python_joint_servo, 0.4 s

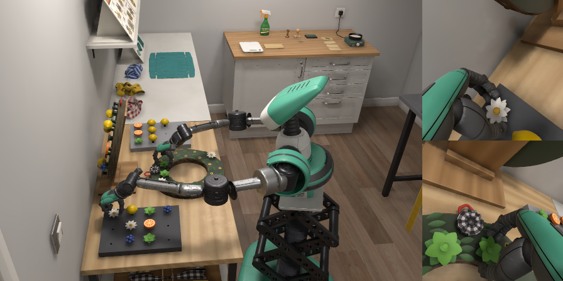R joints 88 8 -71 70 40 -82 60, 652 39 53, 0 1 -100, 100 -4 0, 43, tips 15 17 125, 24 74 126, 6 75 125, -10 42 56, -22 42 51. L joints 104 41 -99 40 99 -50 -4, 736 411 54, 1 0 -100, -100 3 -1, 41, tips 15 -17 125, 24 -72 125, 6 -74 126, -9 -41 66, -21 -40 59. Torso joints 195. Base. Camera 34 1542 1271, 21 -81 -56, -97 -26 2
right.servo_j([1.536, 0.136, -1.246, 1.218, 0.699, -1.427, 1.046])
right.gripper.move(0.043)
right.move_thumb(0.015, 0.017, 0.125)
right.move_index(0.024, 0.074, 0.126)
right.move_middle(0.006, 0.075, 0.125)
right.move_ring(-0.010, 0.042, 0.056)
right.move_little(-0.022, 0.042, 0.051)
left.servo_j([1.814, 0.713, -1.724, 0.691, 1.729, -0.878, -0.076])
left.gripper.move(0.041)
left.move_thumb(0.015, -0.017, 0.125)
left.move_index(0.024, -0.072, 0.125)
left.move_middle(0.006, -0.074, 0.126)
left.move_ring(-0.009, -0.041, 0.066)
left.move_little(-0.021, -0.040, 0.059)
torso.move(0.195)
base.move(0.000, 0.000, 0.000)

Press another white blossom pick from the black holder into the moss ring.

right.servo_j([1.565, 0.130, -1.221, 1.217, 0.717, -1.461, 1.029])
right.gripper.move(0.051)
right.move_thumb(0.015, 0.012, 0.124)
right.move_index(0.024, 0.079, 0.126)
right.move_middle(0.006, 0.080, 0.125)
right.move_ring(-0.010, 0.041, 0.056)
right.move_little(-0.021, 0.041, 0.051)
left.servo_j([1.842, 0.719, -1.719, 0.702, 1.718, -0.907, -0.068])
left.gripper.move(0.026)
left.move_thumb(0.016, -0.029, 0.122)
left.move_index(0.023, -0.070, 0.124)
left.move_middle(0.006, -0.070, 0.124)
left.move_ring(-0.009, -0.041, 0.063)
left.move_little(-0.020, -0.040, 0.056)
